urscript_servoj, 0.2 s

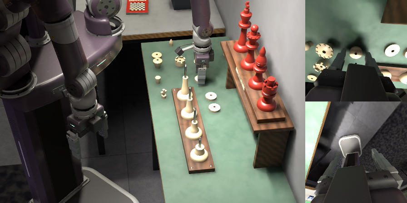R joints -8 15 22 130 0 13 8, 315 -151 202, 0 0 -100, 0 -100 0, 94. L joints 56 45 41 85 0 9 -14, 259 480 24, 0 0 -100, 66 -75 0, 61. Torso joints 800. Base. Camera 1049 -726 1163, -49 57 -66, 77 64 -2
servoj([-0.1429, 0.2564, 0.3919, 2.2717, 0.0019, 0.2223, 0.1408]) # right
rq_move(0) # right
servoj([0.9722, 0.7872, 0.7198, 1.4769, -0.0030, 0.1521, -0.2496]) # left
rq_move(90) # left
set_torso([0.800])
set_base([0.000, 0.000, 0.0000])

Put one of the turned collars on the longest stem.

servoj([0.9715, 0.8119, 0.7236, 1.4602, -0.0146, 0.1365, -0.2358]) # left
set_base([0.000, 0.000, -0.0003])
